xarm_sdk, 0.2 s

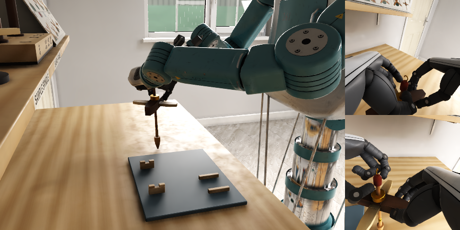R 455 -130 155, 26 45 -85, 86 -51 -1, 19, tips 15 29 124, 23 63 126, 6 63 125. L 474 -95 187, -46 -67 -58, -82 57 -1, 12, tips 18 -27 106, 17 -66 108, 7 -43 71. Base. Camera 582 716 388, -18 -93 -33, -98 19 1
right.set_servo_cartesian([454.5, -129.8, 155.3, -179.6, -31.6, 58.9])
right.set_gripper_position(170)
right.move_thumb(15.2, 28.6, 124.3)
right.move_index(23.4, 63.1, 125.7)
right.move_middle(5.5, 62.6, 125.2)
left.set_servo_cartesian([474.3, -95.5, 186.7, -179.5, -54.3, -125.2])
left.set_gripper_position(106)
left.move_thumb(18.2, -27.3, 106.4)
left.move_index(17.5, -65.9, 107.6)
left.move_middle(6.6, -42.8, 70.9)
base.move(0.0, 0.0, 0.0)

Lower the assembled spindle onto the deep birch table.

right.set_servo_cartesian([454.4, -129.9, 155.4, -179.6, -31.7, 58.9])
right.set_gripper_position(40)
right.move_thumb(18.8, 54.9, 115.2)
right.move_index(21.0, 46.1, 119.6)
right.move_middle(5.6, 53.7, 121.6)
left.set_servo_cartesian([474.5, -95.0, 188.4, -178.9, -51.0, -126.4])
left.move_thumb(18.1, -27.7, 106.3)
left.move_index(17.3, -65.7, 107.6)
left.move_middle(6.6, -43.6, 73.4)
